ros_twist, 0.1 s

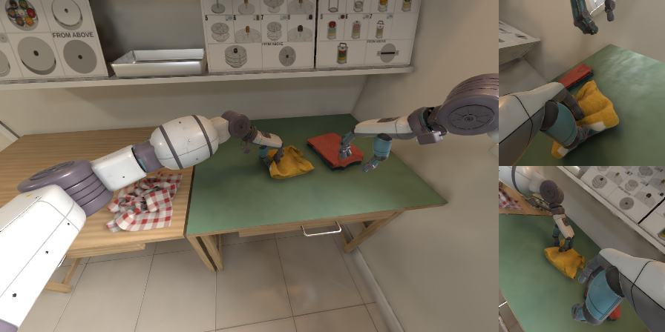R 559 -396 962, 0 -1 -100, 94 34 0, 49, tips 22 23 153, 30 93 155, 6 93 155. L 735 -186 816, 3 -15 -99, -17 97 -15, 2, tips 22 -50 150, 29 -71 153, 6 -72 153. Base. Head -9 46. Camera 235 -11 1322, 69 -10 -72, -15 -99 0

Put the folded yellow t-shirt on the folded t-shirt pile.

right_twist: {linear: {x: 0.000, y: 0.000, z: 0.000}, angular: {x: 0.00, y: 0.00, z: 0.00}}
right_gripper: {position: 0.050}
right_thumb: {thumb_x: 0.000, thumb_y: 0.000, thumb_z: 0.000}
right_index: {index_x: 0.000, index_y: 0.000, index_z: 0.000}
right_middle: {middle_x: 0.000, middle_y: 0.000, middle_z: 0.000}
left_twist: {linear: {x: -0.001, y: -0.035, z: 0.103}, angular: {x: 0.10, y: 0.10, z: -0.01}}
left_gripper: {position: 0.000}
left_thumb: {thumb_x: 0.000, thumb_y: 0.000, thumb_z: 0.000}
left_index: {index_x: 0.000, index_y: 0.000, index_z: 0.000}
left_middle: {middle_x: 0.000, middle_y: 0.000, middle_z: 0.000}
cmd_vel: {linear: {x: 0.000, y: 0.000}, angular: {z: 0.00}}
head: {pan: 0.00, tilt: 0.00}
